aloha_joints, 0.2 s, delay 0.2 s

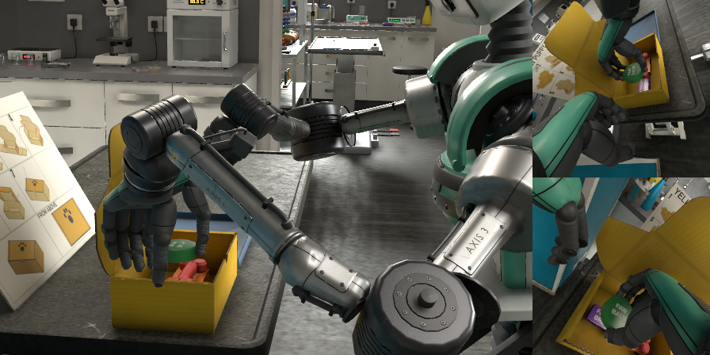R joints 78 12 -72 99 37 -97 74, 498 75 110, 0 1 -100, 100 1 0, 49, tips 15 10 125, 22 74 125, 4 74 125, -13 67 121, -28 84 109. L joints 46 52 -21 106 84 -88 -27, 487 225 134, 0 1 -100, -48 88 1, 41, tips 15 -19 125, 21 -75 125, 4 -75 126, -12 -76 121, -28 -78 109. Torso joints 261. Base. Camera 238 1121 484, 12 -96 -25, -99 -13 2
[0.807, 0.899, -0.371, 1.845, 1.465, -1.531, -0.477, 0.43, 0.015, -0.019, 0.125, 0.021, -0.075, 0.125, 0.004, -0.075, 0.126, -0.012, -0.076, 0.121, -0.028, -0.078, 0.109, 1.354, 0.206, -1.254, 1.726, 0.644, -1.695, 1.287, 0.51, 0.015, 0.010, 0.125, 0.022, 0.074, 0.125, 0.004, 0.074, 0.125, -0.013, 0.067, 0.121, -0.028, 0.084, 0.109, 0.261, 0.000, 0.000, 0.000]

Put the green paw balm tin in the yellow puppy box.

[0.807, 0.899, -0.371, 1.845, 1.465, -1.532, -0.477, 0.43, 0.015, -0.019, 0.125, 0.021, -0.075, 0.125, 0.004, -0.075, 0.126, -0.012, -0.076, 0.121, -0.028, -0.078, 0.109, 1.287, 0.219, -1.303, 1.706, 0.578, -1.621, 1.303, 0.36, 0.016, 0.025, 0.123, 0.021, 0.064, 0.124, 0.004, 0.069, 0.124, -0.013, 0.067, 0.122, -0.028, 0.084, 0.109, 0.261, 0.000, 0.000, 0.000]
